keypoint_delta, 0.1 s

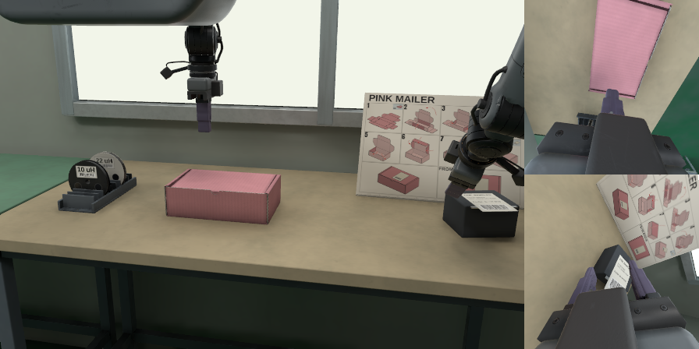R 406 288 960, 13 61 78, 46 -74 50, 61. L -142 228 1190, 0 100 0, -20 0 -98, 0. Base. Camera 1285, 0 28 96, 100 0 0

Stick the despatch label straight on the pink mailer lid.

R553511457504492510469479514 L500500500499500496501500505 B500500500
